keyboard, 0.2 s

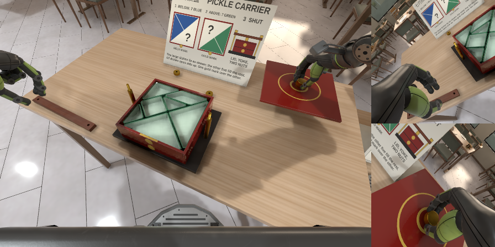R 396 376 434, 0 100 0, 7 0 100, 23, tips 15 28 124, 25 65 125, 6 67 125, -10 43 56, -22 42 51. L -367 279 277, 0 100 0, -37 0 -93, 19, tips 15 -30 124, 24 -64 125, 7 -64 126, -10 -40 66, -22 -39 60. Base. Head 0 55. Camera 503, 0 82 57, 100 0 0

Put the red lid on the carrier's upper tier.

R> a28 r27 s15 x15 L> x1
